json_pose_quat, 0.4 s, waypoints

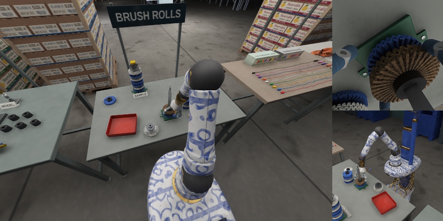R 520 -74 60, 29 17 -94, 82 47 33, 104, tips 0 -54 148, 56 27 147, -57 27 147. Base. Head -17 50. Camera 15 129 724, 61 -19 -77, -29 -96 0
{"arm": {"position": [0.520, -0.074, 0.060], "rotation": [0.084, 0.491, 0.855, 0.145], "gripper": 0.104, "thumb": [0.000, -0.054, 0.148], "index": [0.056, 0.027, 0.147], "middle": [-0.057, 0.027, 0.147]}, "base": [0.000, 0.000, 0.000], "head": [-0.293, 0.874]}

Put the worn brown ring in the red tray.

{"arm": {"position": [0.522, -0.072, 0.117], "rotation": [0.097, 0.489, 0.851, 0.166], "gripper": 0.088, "thumb": [0.000, -0.055, 0.148], "index": [0.037, 0.021, 0.147], "middle": [-0.036, 0.021, 0.147]}, "head": [-0.291, 0.873]}
